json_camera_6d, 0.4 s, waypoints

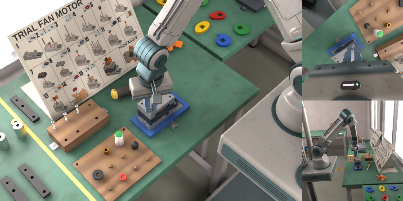R -2 20 1263, -1 62 78, -97 20 -17, 9. Base. Camera 1117, 0 -62 -78
{"arm": {"position": [-0.002, 0.020, 1.263], "rotation": [0.258, 0.760, -0.597, -0.966, 0.197, -0.167], "gripper": 0.009}, "base": [0.000, 0.000, 0.000]}

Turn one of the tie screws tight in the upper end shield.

{"arm": {"position": [-0.002, 0.021, 1.263], "rotation": [-0.632, 0.605, -0.485, -0.775, -0.500, 0.387], "gripper": 0.000}, "base": [0.000, 0.000, 0.000]}
